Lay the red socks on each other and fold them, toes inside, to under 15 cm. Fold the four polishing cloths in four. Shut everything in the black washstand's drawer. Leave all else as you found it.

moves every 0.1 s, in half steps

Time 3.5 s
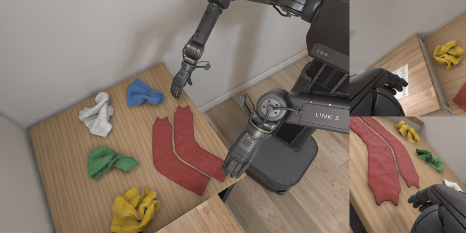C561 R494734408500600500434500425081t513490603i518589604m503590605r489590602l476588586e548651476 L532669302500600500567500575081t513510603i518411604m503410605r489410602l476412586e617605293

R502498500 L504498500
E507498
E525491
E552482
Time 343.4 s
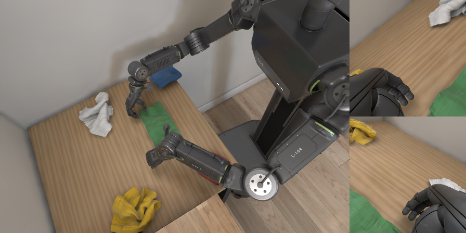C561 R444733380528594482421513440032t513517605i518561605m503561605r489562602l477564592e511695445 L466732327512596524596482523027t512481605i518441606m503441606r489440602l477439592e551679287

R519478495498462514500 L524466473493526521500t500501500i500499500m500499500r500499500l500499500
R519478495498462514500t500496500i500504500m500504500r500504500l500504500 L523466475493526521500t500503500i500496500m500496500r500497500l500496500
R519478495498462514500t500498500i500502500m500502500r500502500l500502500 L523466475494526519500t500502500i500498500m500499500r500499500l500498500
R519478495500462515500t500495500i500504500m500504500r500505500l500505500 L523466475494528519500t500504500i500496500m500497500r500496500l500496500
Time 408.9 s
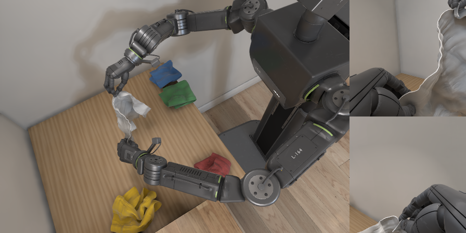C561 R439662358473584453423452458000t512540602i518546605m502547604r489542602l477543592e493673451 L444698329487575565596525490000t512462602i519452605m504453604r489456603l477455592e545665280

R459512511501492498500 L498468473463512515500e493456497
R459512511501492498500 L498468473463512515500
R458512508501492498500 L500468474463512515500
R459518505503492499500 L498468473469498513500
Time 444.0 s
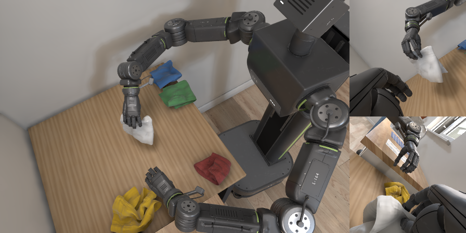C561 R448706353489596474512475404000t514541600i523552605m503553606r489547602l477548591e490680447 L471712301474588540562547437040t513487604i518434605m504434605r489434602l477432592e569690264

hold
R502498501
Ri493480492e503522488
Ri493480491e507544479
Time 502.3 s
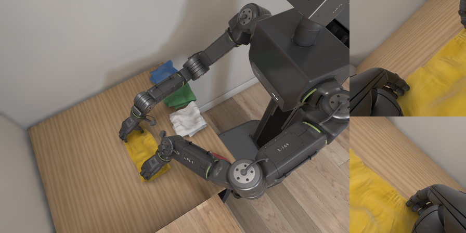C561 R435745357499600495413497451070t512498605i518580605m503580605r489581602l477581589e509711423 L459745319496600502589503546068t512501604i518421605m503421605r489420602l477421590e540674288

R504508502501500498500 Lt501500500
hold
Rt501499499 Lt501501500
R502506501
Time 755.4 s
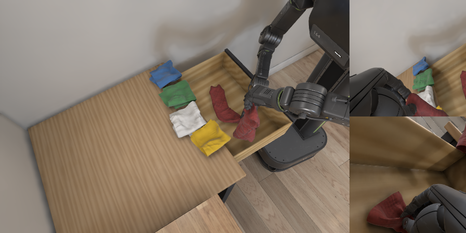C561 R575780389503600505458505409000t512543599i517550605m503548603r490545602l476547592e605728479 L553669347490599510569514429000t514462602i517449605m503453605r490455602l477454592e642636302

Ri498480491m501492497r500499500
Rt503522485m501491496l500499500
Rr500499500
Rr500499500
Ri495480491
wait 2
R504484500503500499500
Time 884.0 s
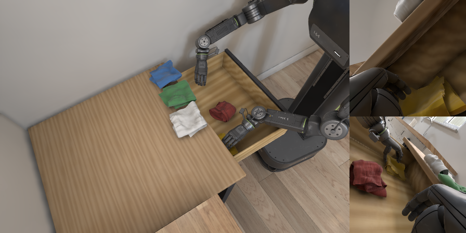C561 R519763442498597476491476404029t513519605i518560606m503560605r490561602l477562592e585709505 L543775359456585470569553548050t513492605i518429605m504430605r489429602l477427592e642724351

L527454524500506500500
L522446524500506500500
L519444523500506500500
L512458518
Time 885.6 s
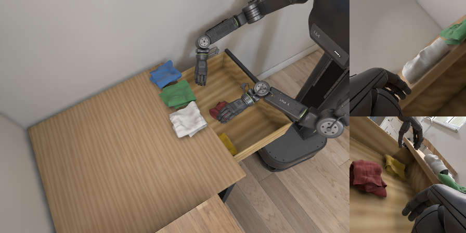C561 R519763442498597476490476403029t513519605i518560606m503560605r490561602l477562592e585708505 L537746379453585475575553540050t512492604i518429605m504429605r489429602l477427592e636722353

L446446558502508501500
L449448555502508501500
L464462539500506500500
L480476522
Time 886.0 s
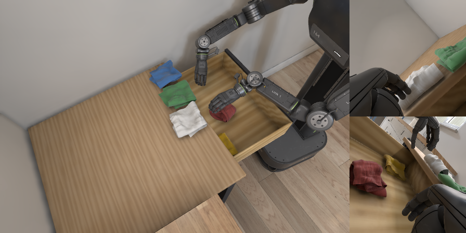C561 R519763442498597476490476403029t513519605i518560606m503560605r490561602l477562592e585708505 L528739388452585477576553537050t512492604i518429605m504429605r489429602l477427592e628719360

hold
hold
hold
hold
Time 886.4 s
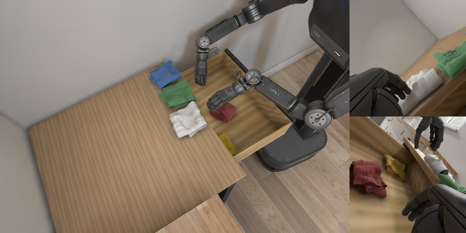C561 R519763442498597476491476403029t513519605i518560606m503560605r490561602l477562592e585708505 L527738389452585477576553536050t512492604i518429605m504429605r489429602l477427592e626719360

L488488493503500493500t500502500i500499500m500498500r500499500l500498500e480486496
L473478487509500484500t500503500i500497500m500497500r500498500l500497500
L462468482512500477500r500497500l500499500
L458464482513500475500t500502500m500498500l500499500
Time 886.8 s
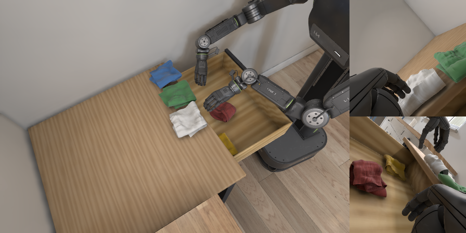C561 R519763442498597476490476403029t513519605i518560606m503560605r490561602l477562592e585708505 L523735387459589480580545539055t512494605i518427605m504427605r489426602l477426592e623716360

L456462482513500475500t500503500i500497500m500497500r500497500l500497499e441452497
L454464481513502473500i500498500e435440490
L448474479514502471500e431430489
L445484475515500469500e429422494
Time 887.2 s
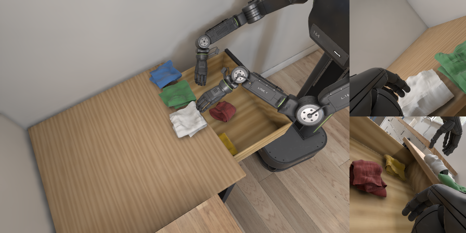C561 R519763442498597476490476403029t513519605i518560606m503560605r490561602l477562592e585708505 L515731384474596487586529541060t512497605i518425605m504424605r489424602l477423591e613708359

L442494474516500468500e429414503
L442498472516500468500e434412512
L459498479512500477500e452432512
hold
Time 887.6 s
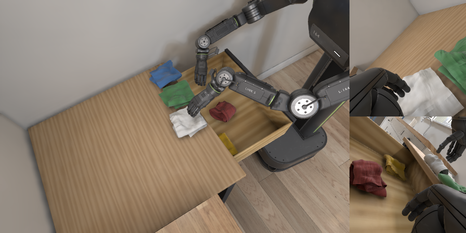C561 R519763442498597476490476403029t513519605i518560606m503560605r490561602l477562592e585708505 L507731381490599494590512543060t512497605i518425605m504424605r489424602l477423591e603695360

hold
hold
hold
L503498499
L503500499
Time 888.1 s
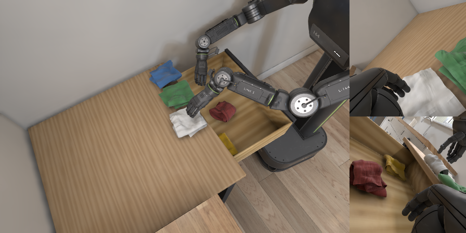C561 R519763442498597476491476403029t513519605i518560606m503560605r490561602l477562592e585708505 L507731381490599495590511543060t512497605i518425605m504424605r489424602l477423591e602693360

L504516500e500498500
L506534500e499498497
L508548501e499498497
L508554501e498498499
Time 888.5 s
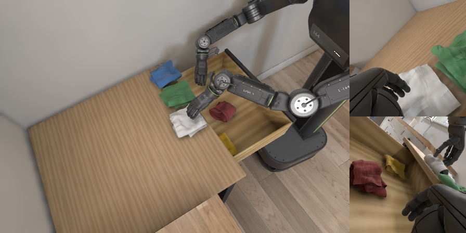C561 R519763442498597476490476403029t513519605i518560606m503560605r490561602l477562592e585708505 L507736381490599495590511543060t512497605i518425605m504424605r489424602l477423591e602693360

L506550500e497498501
L504542500e498496504
L504536500e497496507
L506532500e498496506
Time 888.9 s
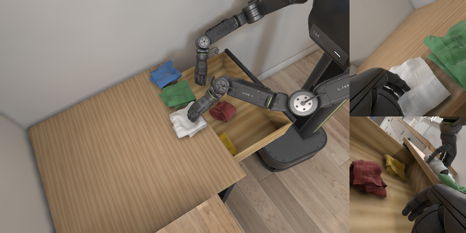C561 R519763442498597476491476403029t513519605i518560606m503560605r490561602l477562592e585709505 L508743381490599495590511543060t512497605i518425605m504424605r489424602l477423591e602693360

L516522504e500498494
L527510509e504498480
L536502513e506498470
L540502514e507496468
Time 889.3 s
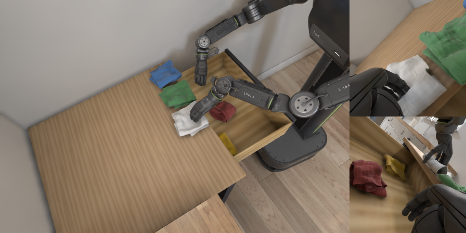C561 R519763442498597476491476403029t513519605i518560606m503560605r490561602l477562592e585708505 L511745383490599495590511543060t512497605i518424605m504423605r489424602l477423591e602693357

L541502515e508500471
L540500514m500501500
L530500510m500502500
hold
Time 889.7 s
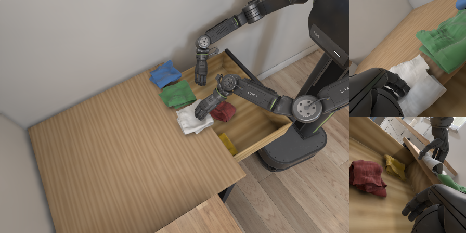C561 R519763442498597476491476404029t513519605i518560606m503560605r490561602l477562592e585709505 L516745385490599495590511543061t512497605i518424605m504423605r489424602l477423591e603693353

hold
Lm499503500
Li500501500
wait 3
L504496500495500511500t500501500i500499500m500501501r500499500l500499500
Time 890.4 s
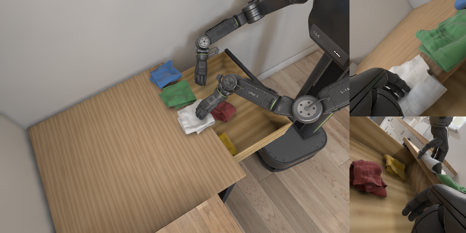C561 R519763442498597476491476404029t513519605i518560606m503560605r490561602l477562592e585709505 L517745385490599495590511543060t512497605i517424605m503424605r489424602l477423591e604694352

L506492500490500524500t500503500i500498500m500499501r500497500l500498499
L508488501484500532500
L509484504483500536500i500498500m500497500l500497499
L509484504482500538500t500502500i500498500m500497499r500498500
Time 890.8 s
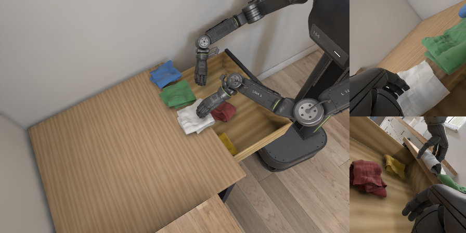C561 R519763442498597476491476403029t513519605i518560606m503560605r490561602l477562592e585709505 L517743385474596487586529541065t512500605i517422605m503422606r489421602l477422591e606696351

L510486502482500538500
L508492501482500538500e511514500
L508498501484500539500
L506502502484500539500
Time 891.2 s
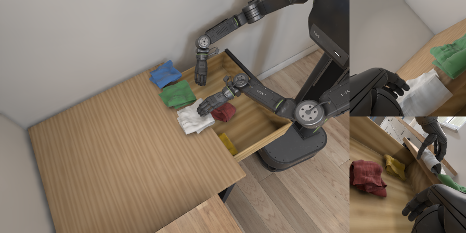C561 R519763442498597476491476403029t513519605i518560606m503560605r490561602l477562592e585708505 L517742385455586478578550537068t512501605i518421605m503421605r489420602l477420590e608699350

L506504502482500538500
L506506502482500538500
L504506502481500540500r500501500e519534527
L503504499482500538500t500499500i500501500m500501500e522538531
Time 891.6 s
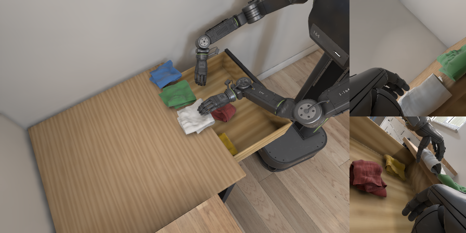C561 R519763442498597476490476404029t513519605i518560606m503560605r490561602l477562592e585709505 L517743385438572470565569531068t512501605i518421605m503421605r489420602l477420590e610702353

L503504499483500536500t500498500i500502500m500502500r500502500l500501501e524538536
L501504498483500536500t500495500i500503500e522534541
L499504497483500536500t500498500i500502500m500502500
L500504496484500534500t500497500i500502500r500501500l500501500e515526547
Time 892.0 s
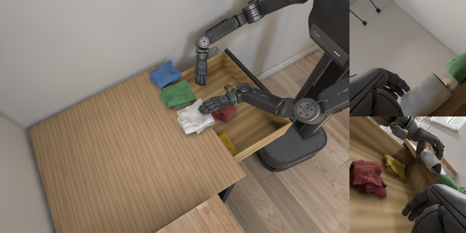C561 R519763442498597476491476403029t513519605i518560606m503560605r490561602l477562592e585708505 L516743385425556464550583524062t512498605i517423605m503423605r489422602l477421590e613708359

L499504497484502532500t500501500i501500500
L501504498490502524500i500499500
Lt500501500i500499500l500502501
hold
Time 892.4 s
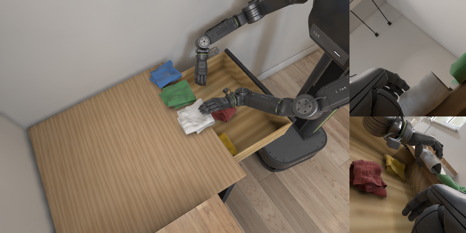C561 R519763442498597476490476403029t513519605i518560606m503560605r490561602l477562592e585709505 L516743384419544462540590519063t512498605i518423605m503423605r489422602l477422591e614710364

hold
Ll500499500
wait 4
L503496497
hold
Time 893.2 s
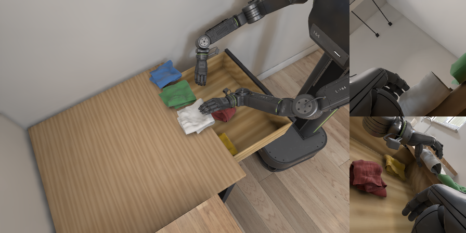C561 R519763442498597476490476404029t513519605i518560606m503560605r490561602l477562592e585709505 L516743384419544462540590519062t512498605i518423605m503423605r489422602l477422591e614710365

hold
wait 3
L501498498t500498500i500503500m500503500r500502500l500502501
Lt500496500i500505500m500505500r500504500l500505501
Lt500496500i500505500m500505500r500505500
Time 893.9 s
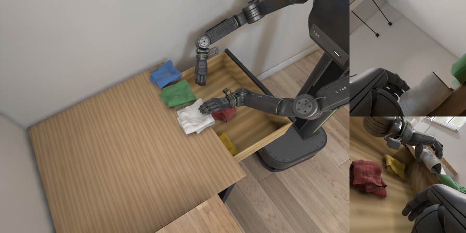C561 R519763442498597476490476403029t513519605i518560606m503560605r490561602l477562592e585709505 L515743384419544462539590519057t512496605i518427605m503426605r489425602l477426592e614710364

Lt500496500i500505500m500505500r500505500l500506500
Lt500496500i500505500m500505500r500505500l500505500
Lt500496500i500505500m500505500r500505500l500505500
Lt500496500i500505500m500505500r500505500l500505500
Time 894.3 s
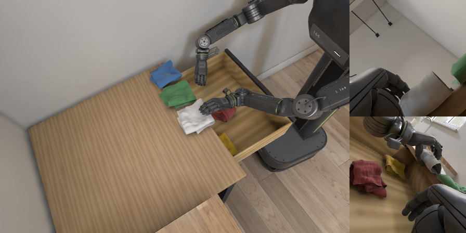C561 R519763442498597476491476403029t513519605i518560606m503560605r490561602l477562592e585709505 L515743384419544462539590519047t512492605i518432605m503432605r489431602l477432592e614710364

Lt500496500i500505500m500505500r500505500l500505500
Lt500496500i500505500m500505500r500505500l500505500
Lt500496500i500505500m500505500r500505500l500505500
Lt500496500i500505500m500505500r500505500l500505500
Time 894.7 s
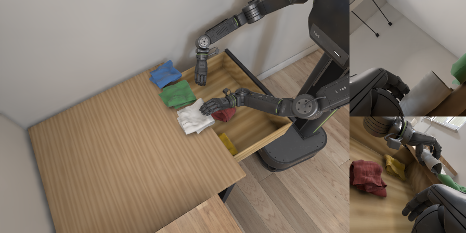C561 R519763442498597476490476403029t513519605i518560606m503560605r490561602l477562592e585709505 L515743384419544462540590519036t512487605i518438605m503438605r489437602l477438592e614710364

Lt500495500i500505500m500505500r500506500l500505500
Lt500495500i500505500m500505500r500506500l500505500
Lt500495500i500505500m500505500r500506500l500505500
Lt500495500i500505500m500505500r500506500l500505500
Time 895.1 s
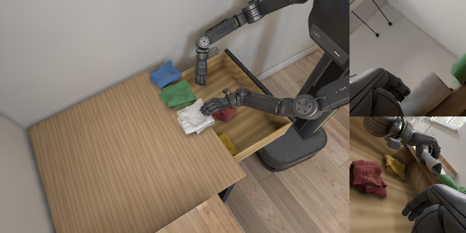C561 R519763442498597476490476403029t513519605i518560606m503560605r490561602l477562592e585709505 L515743384419544462540590519025t513482605i518444605m503444605r489444602l477444592e614710364

Lt500495500i500505500m500505500r500506500l500505500
Lt500495500i500505500m500505500r500506500l500505500
Lt500495500i500505500m500505500r500506500l500505500
Lt500494500i500505500m500505500r500506500l500505500
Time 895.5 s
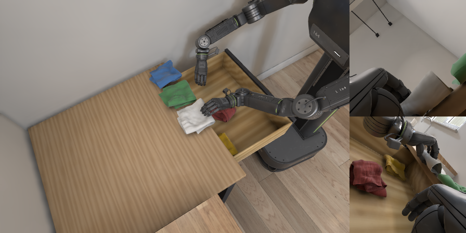C561 R519763442498597476491476403029t513519605i518560606m503560605r490561602l477562592e585709505 L515743384419544462540590519014t513476605i518450605m503450605r489451603l476450592e614710364

Lt500494500i500505500m500505500r500506500l501505500
Lt500494500i500506500m500505500r500506500l501506500
Lt500494500i500506500m500505500r500506499l501506500
Lt500494500i500506499m500505500r500506499l500505500
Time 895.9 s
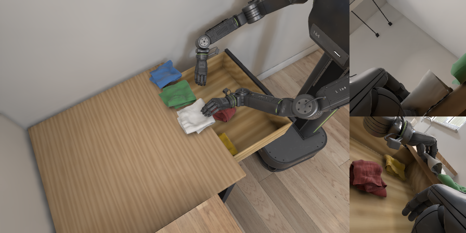C561 R519763442498597476490476403029t513519605i518560606m503560605r490561602l477562592e585709505 L515743384419544462540590519002t513470605i518456606m503456605r489458602l477457592e614710364

Lt500494500i500506498m500505500l500504500
Lt500492499i500506498m500506499
Li500502499m501502499
Lt501485495i499507498m501504498
Lt502477491i498512495m501506496
Lt502473489i498515494m501509496
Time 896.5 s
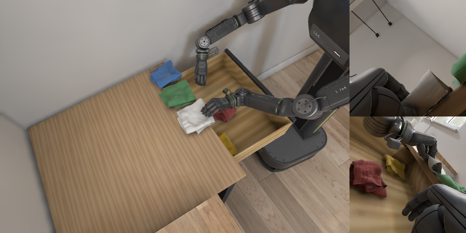C561 R519763442498597476491476403029t513519605i518560606m503560605r490561602l477562592e585709505 L515743384419544462540590519000t513469606i517457606m503458606r489461602l477460592e614710364

hold
Lt503474489
hold
hold
L526498500502500496500e518514482
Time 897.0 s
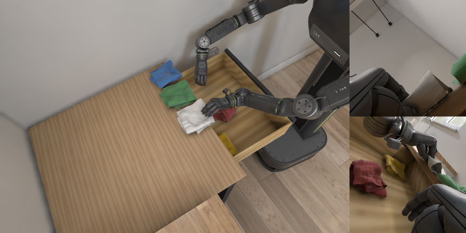C561 R519763442498597476490476403029t513519605i518560606m503560605r490561602l477562592e585709505 L516743384419544462540590519000t513469606i517457606m504458607r489461602l477460592e614710364

L548496500503500493500e537526463
L565494499504500491500e554536453
L573494496505500489500e564540455
L578498489507498488500e576544458
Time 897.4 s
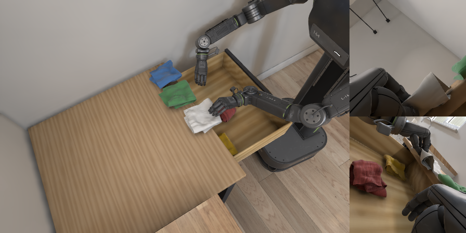C561 R519763442498597476491476404029t513519605i518560606m503560605r490561602l477562592e585708505 L524743384421549463544587521000t513469606i517457606m504458607r489461602l477460592e622715358

L580500479509498484500e588546461
L584504470510496480500e598546467
L584506465511496479500e605544476
L581510460511496479500e601536481
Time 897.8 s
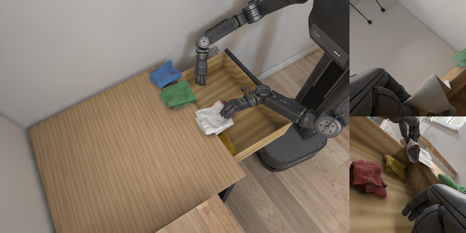C561 R519763442498597476491476404029t513519605i518560606m503560605r490561602l477562592e585709505 L538744380428560465554580527000t513469606i517457606m504458607r489461602l477460592e636722352

L576514458508496480500e590526477
L572516456508496480500e586520481
L568518457510496480500e577514480
L551520456511496479500e558506481
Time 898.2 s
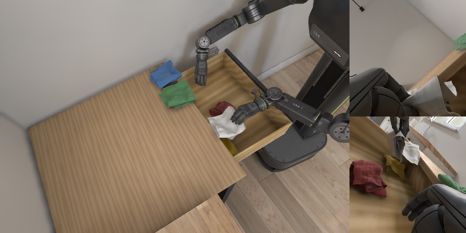C561 R519763442498597476491476404029t513519605i518560606m503560605r490561602l477562592e584709505 L550747374436570467562571532000t513469606i517457606m504458607r489461602l477460592e651726349

L533522453510496480500
L517524453510494480500m500509495
L510524454510494482500
L507516468508494486500
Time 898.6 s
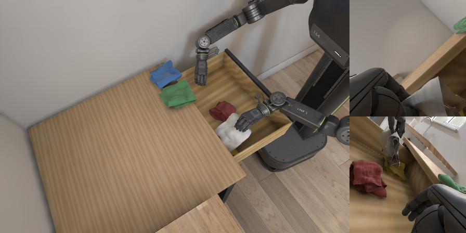C561 R519763442498597476490476403029t513519605i518560606m503560605r490561602l477562592e584709505 L553752366445578470568563538000t513469606i517457606m503458607r489461602l477460592e655726346

L505508483
hold
hold
L503500499500500500500
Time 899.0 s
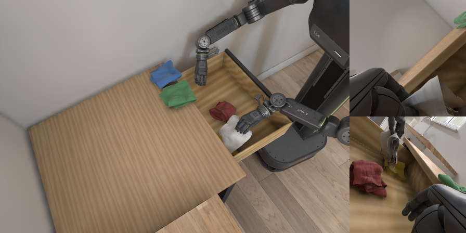C561 R519763442498597476491476403029t513519605i518560606m503560605r490561602l477562592e584709505 L553752365448580470569560539000t513469606i517457606m503458607r489461602l477460592e656726345

hold
hold
hold
hold
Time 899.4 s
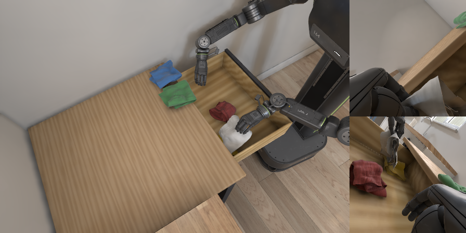C561 R519763442498597476491476403029t513519605i518560606m503560605r490561602l477562592e584709505 L553752365447580470569560539000t513469606i517457606m503458607r489461602l477460592e656726345

hold
L501500498
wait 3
L507514503502500496500
L515528506505500493500
L518538510506500492500
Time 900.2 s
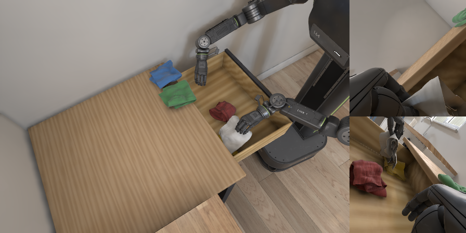C561 R519763442498597476490476403029t513519605i518560606m503560605r490561602l477562592e584709505 L554754365449581471570559540000t513469606i517457606m503458607r489461602l477460592e656726345

L521542511506500490500
L529544514509500484500
L537546520512500477500
L545546523516500472500e514502504
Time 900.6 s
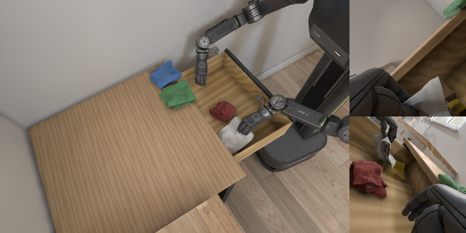C561 R519763442498597476491476403029t513519605i518560606m503560605r490561602l477562592e584709505 L558762368455586475575551542000t513469606i517457606m503458607r489461602l477460592e658727347

L548546524517500470500e513502501
L548544524517500470500r500501500
L548542524517500468500
L548540526517500468500
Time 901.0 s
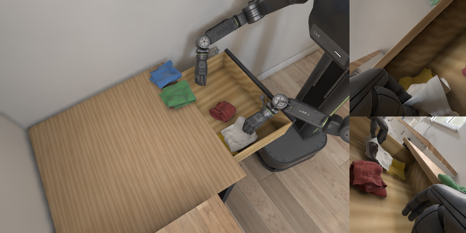C561 R519763442498597476490476403029t513519605i518560606m503560605r490561602l477562592e584709505 L565769372470594483582535546000t513469606i517457606m503458607r489462602l477460592e661727347

L548538526517500470500
L544532525515500474500
L539528521514500476500
L537524520514500478500
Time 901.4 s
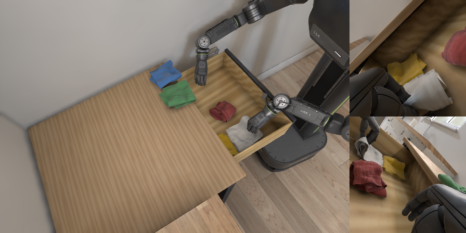C561 R519763442498597476491476403029t513519605i518560606m503560605r490561602l477562592e584709505 L573775376485598491586518549000t513469606i517457606m503458606r489462602l477460592e663728349

L534520516512500481500
L523514512508502486500
hold
hold
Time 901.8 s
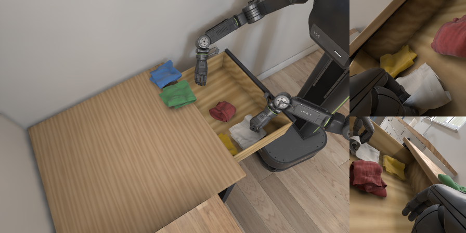C561 R519763442498597476491476403029t513519605i518560606m503560605r490561602l477562592e584709505 L577778379493600496587508549000t513469606i517457606m503458606r489462602l477460592e664728349

L504500500
hold
hold
Lt502478491i500511496m500505497r500497501l499497501
L500496500t501496497i501493501m499490500r499487502l496488503
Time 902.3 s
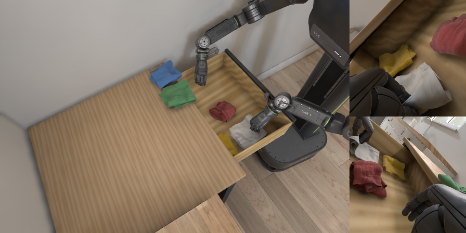C561 R519763442498597476491476403029t513519605i518560606m503560605r490561602l477562592e584709505 L577778379494600496587507549000t513469606i518457606m503458606r489462602l477460592e664728349

Lt500518499i500476501m500477500r499470502l498471501
L500494500t499526499i499472500m501468500r500468500l502473500
L501480498t500528499i499476498m501476498r501478499l503478497
L501462498t500515499i500486497m500488498r502490498l502490498e510504513
